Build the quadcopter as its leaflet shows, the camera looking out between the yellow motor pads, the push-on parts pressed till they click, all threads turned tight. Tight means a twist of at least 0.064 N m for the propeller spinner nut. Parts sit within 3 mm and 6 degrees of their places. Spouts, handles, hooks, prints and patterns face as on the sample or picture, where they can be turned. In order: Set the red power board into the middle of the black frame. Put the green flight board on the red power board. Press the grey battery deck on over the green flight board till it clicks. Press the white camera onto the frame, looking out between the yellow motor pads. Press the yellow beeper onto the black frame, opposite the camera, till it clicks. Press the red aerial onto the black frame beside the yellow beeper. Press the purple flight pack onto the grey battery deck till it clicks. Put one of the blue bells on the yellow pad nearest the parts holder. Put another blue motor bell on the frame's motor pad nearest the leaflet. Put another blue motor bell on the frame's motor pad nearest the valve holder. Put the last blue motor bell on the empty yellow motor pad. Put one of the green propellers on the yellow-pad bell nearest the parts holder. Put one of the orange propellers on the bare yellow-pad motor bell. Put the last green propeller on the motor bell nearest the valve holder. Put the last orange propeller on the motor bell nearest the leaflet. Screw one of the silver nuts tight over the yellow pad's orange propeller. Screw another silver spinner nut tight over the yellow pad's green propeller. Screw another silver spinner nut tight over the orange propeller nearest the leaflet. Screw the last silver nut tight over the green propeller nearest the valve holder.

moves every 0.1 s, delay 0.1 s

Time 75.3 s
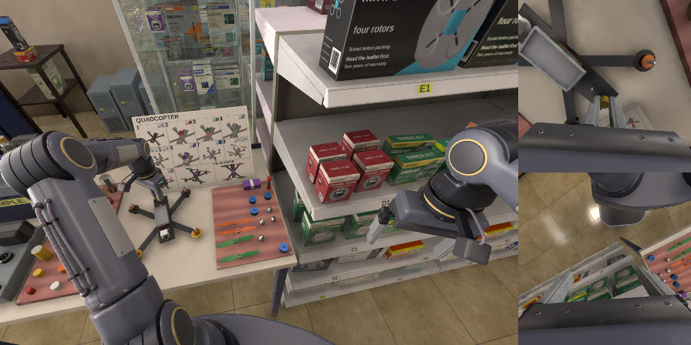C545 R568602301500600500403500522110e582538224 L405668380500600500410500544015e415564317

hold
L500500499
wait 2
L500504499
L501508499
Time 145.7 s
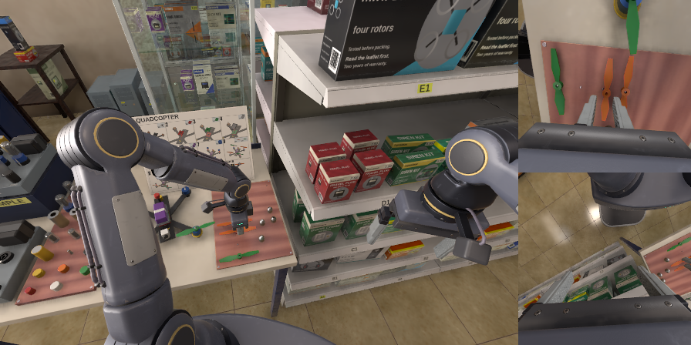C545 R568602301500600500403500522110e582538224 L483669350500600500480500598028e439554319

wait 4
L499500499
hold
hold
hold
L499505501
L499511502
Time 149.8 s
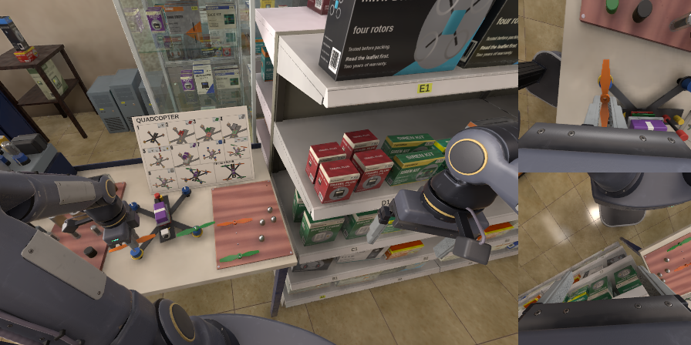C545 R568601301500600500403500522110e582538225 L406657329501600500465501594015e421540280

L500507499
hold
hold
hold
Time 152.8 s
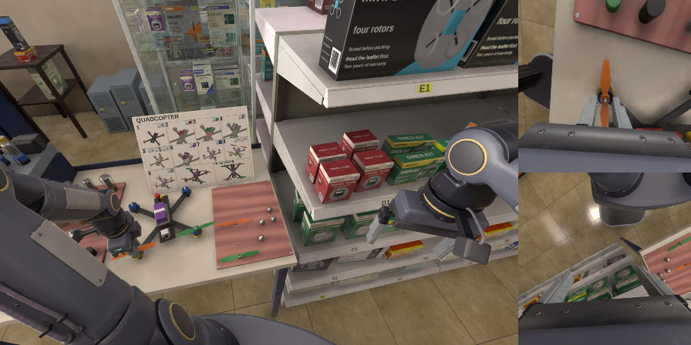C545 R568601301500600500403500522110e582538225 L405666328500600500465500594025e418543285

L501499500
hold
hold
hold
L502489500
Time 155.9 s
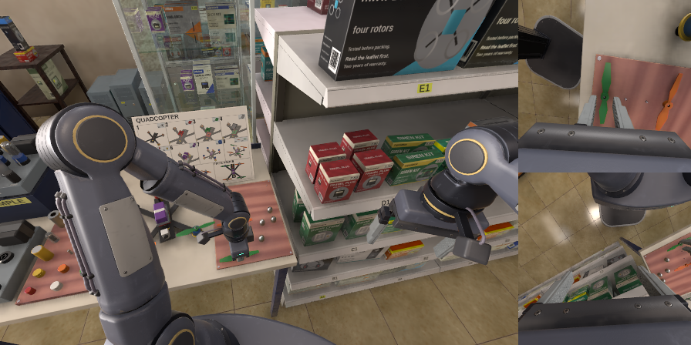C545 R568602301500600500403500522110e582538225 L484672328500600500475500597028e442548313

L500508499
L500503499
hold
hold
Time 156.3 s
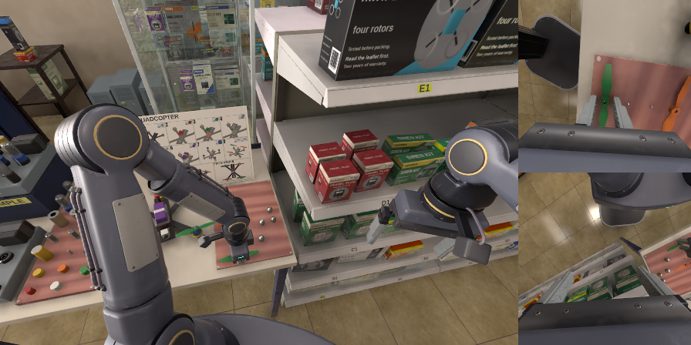C545 R568601301500600500403500522110e582538224 L484674328500600500475500597028e443549315

L500500499501500500472
hold
L500499499500500500500
hold
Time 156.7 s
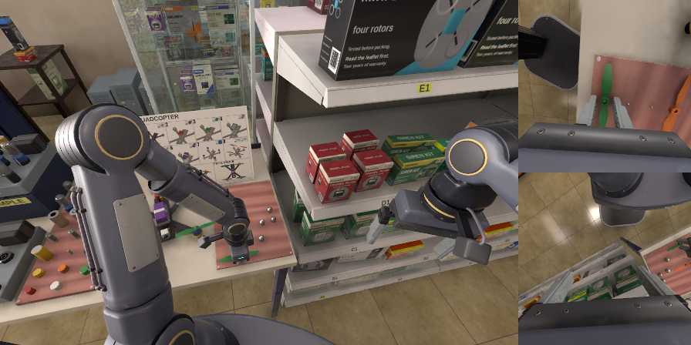C545 R568601301500600500403500522110e582538224 L484674328500600500475500597024e444549315

hold
hold
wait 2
L498488500
L494475502
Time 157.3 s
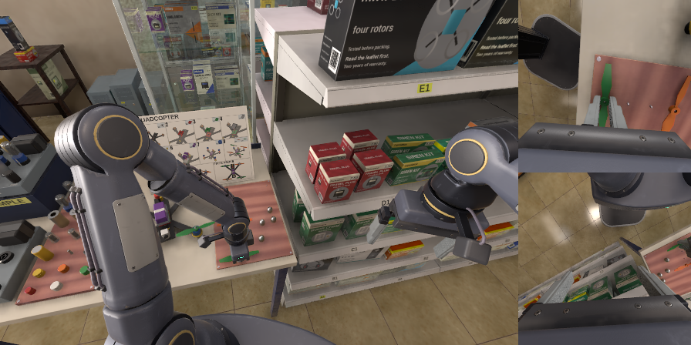C545 R568602301500600500403500522110e582538224 L484674328500600500475500597015e443549313

L482468507500499500500
L468468513500498500500
L454471519500497500500
L445477523500497500500
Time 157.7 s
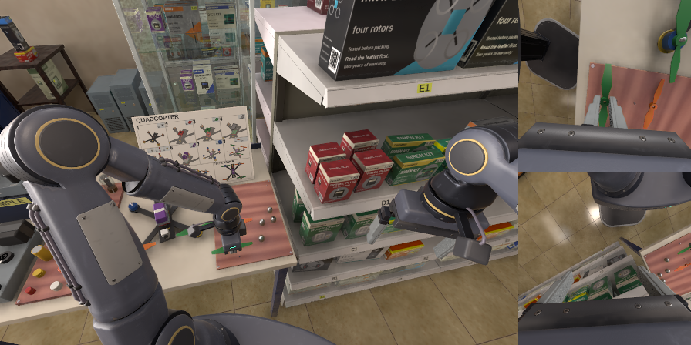C545 R568602301500600500403500522110e582538224 L474661332500600500473500596015e431543299

L441484526500498500500
L439487526500498501500
L438489526500497501500
L439490526
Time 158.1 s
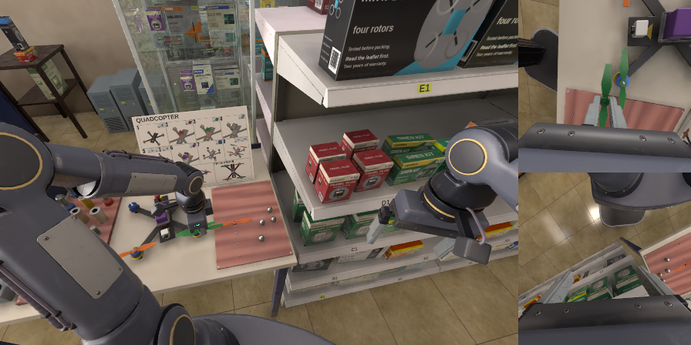C545 R568601301500600500403500522110e582538225 L449654343500600500469500595015e424542291

L439490527500498500500
L439490526500497501500
L440490525501497501500
L439489526501497501500
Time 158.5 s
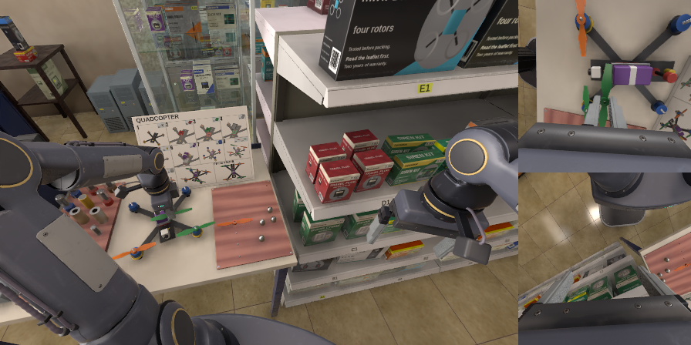C545 R568601301500600500403500522110e582538224 L423650355500600500465500594015e420545293

L440492526500498500500
L441496526500498500500
L444504524501497500500
L452511520
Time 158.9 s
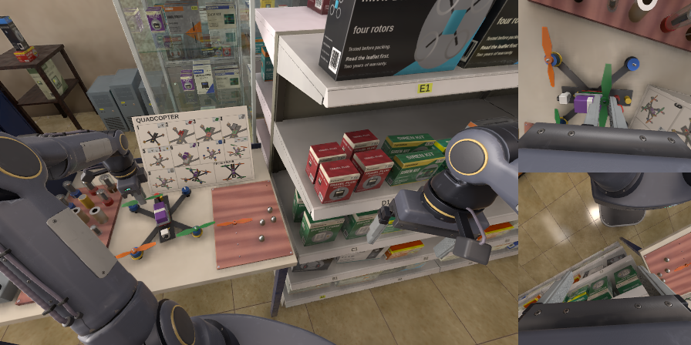C545 R568601301500600500403500522110e582538224 L398648366501600500462500592015e413552300

L466520514500498501500e483524518
L480525508
L491523504
L498515501
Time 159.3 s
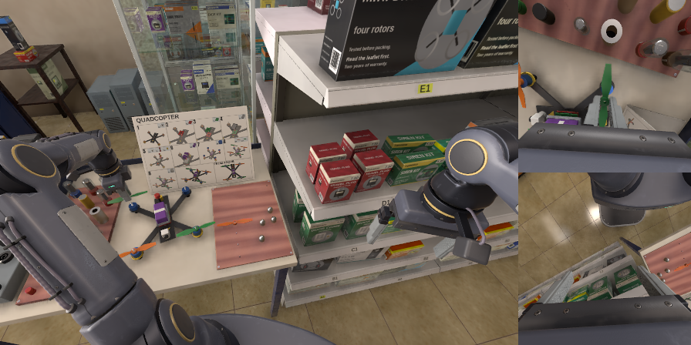C545 R568602301500600500403500522110e583538224 L385657371501600499460501591015e408561307

L501506499
hold
L501499499
hold
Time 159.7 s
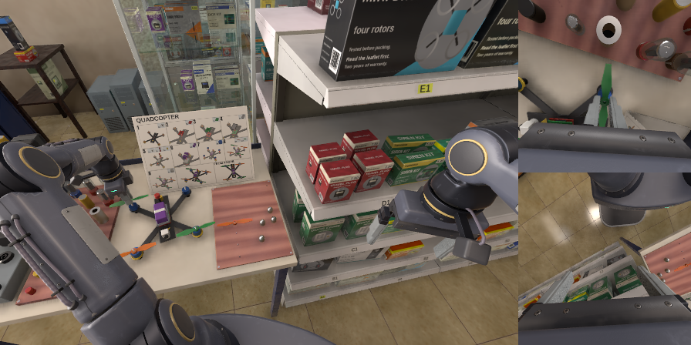C545 R568602301500600500403500522110e582538224 L385660371500600500460500592015e407562307

hold
L500501499
L500503499
L500504499500500501500
L501504499
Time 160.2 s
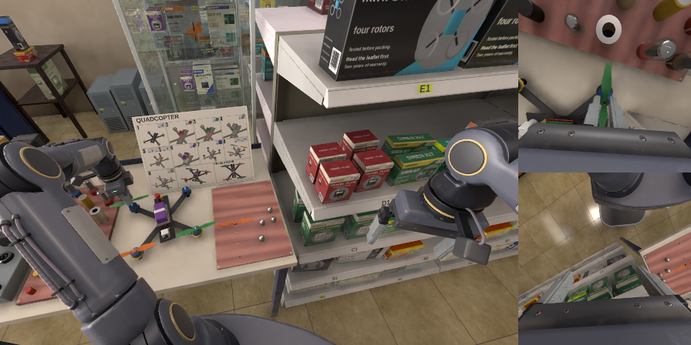C545 R568602301500600500403500522110e583538224 L385661372500600500460500592015e407562308

L501505499
L501505499
L500505499
L501504499
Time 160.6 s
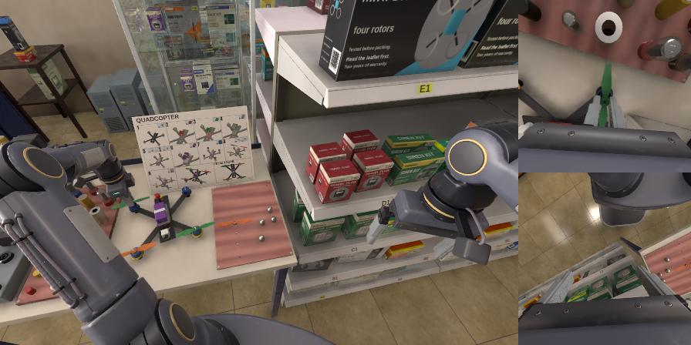C545 R568602301500600500403500522110e583538224 L385663372499600500460500592015e407563309

L500504499
L500504499
hold
hold
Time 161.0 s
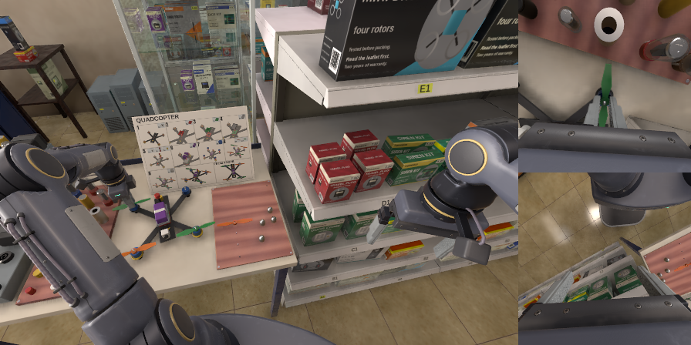C545 R568602301500600500403500522110e582538224 L385666372499600500460500592015e406564309

hold
L501499499500500500510
hold
hold
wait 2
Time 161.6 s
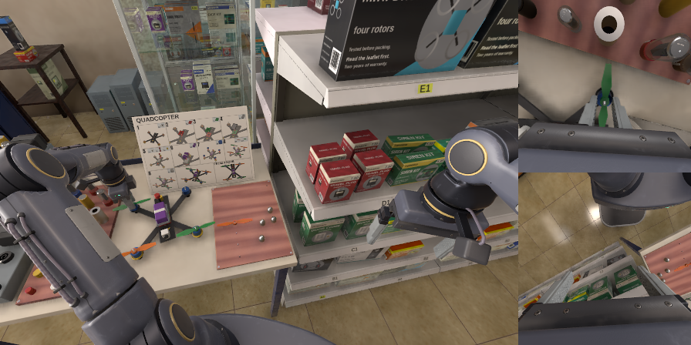C545 R568602301500600500403500522110e583538224 L385666372499600500460500592025e406564309

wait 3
L501488498
L503477498500500500503
L511469498501501500500
L521469497500502500500
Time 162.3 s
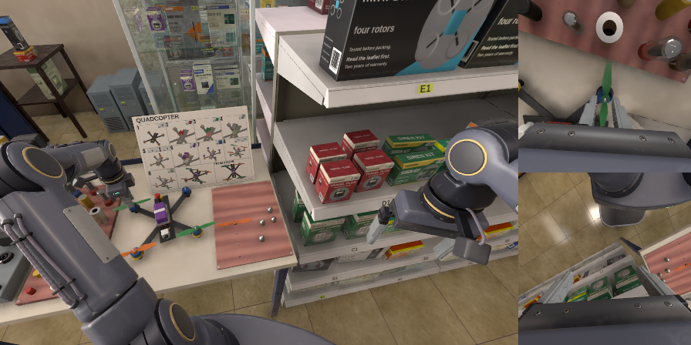C545 R568602301500600500403500522110e583538224 L386660371499600500460500592025e408560306

L532474494500503500500
L542481493500504500500
L552489491500503500500
L560496491500503500500
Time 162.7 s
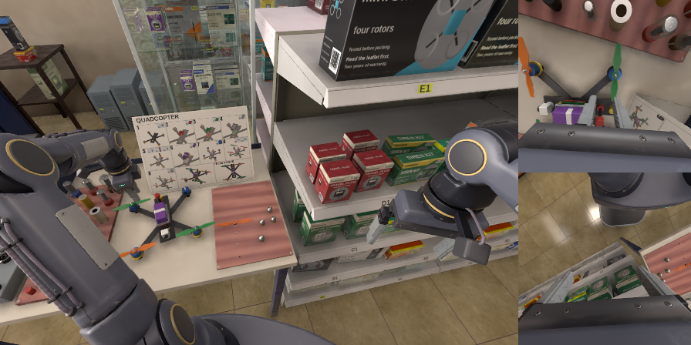C545 R568602301500600500403500522110e582538224 L400650369499600500464500593028e415552302

L562501490500503500500
L562503490500504499500
L561504490500504499500
L562505490500503500500
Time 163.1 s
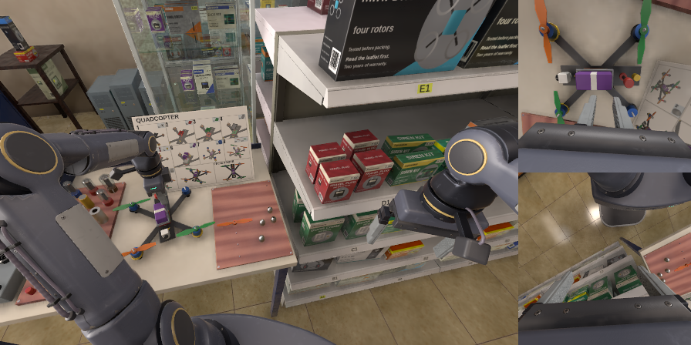C545 R568602301500600500403500522110e582538224 L426651366499600500469500595028e421548301

L562505490500503500500
L562506490500503499500
L561508490500503499500
L559511490500504500500
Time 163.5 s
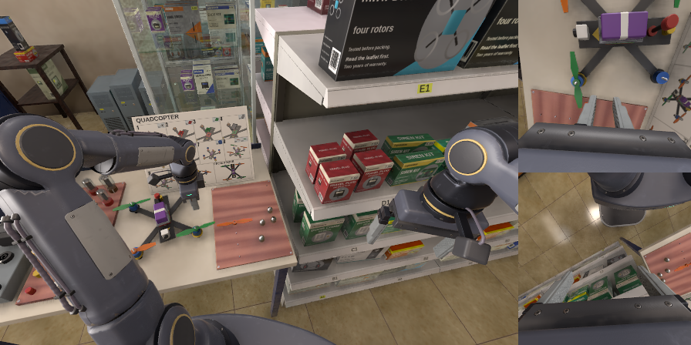C545 R568602301500600500403500522110e582538224 L452653362500600500473500596028e428548306

L553517492500504500500
L546523492500503499500
L532526495500502499500e514514523
L520525496500502499500
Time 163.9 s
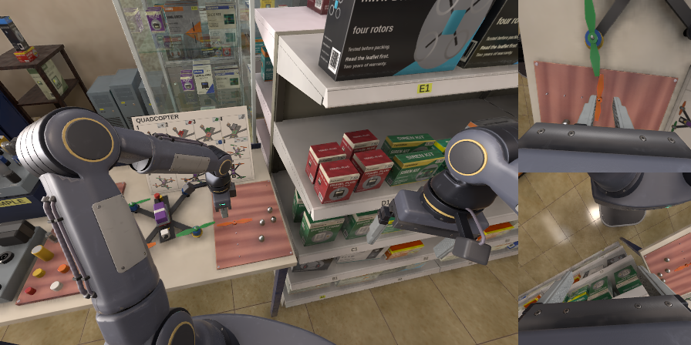C545 R568602301500600500403500522110e582538224 L473662359500600500478500597028e436552315

L509520498
L503513499500501500500
L500506499
L500502499
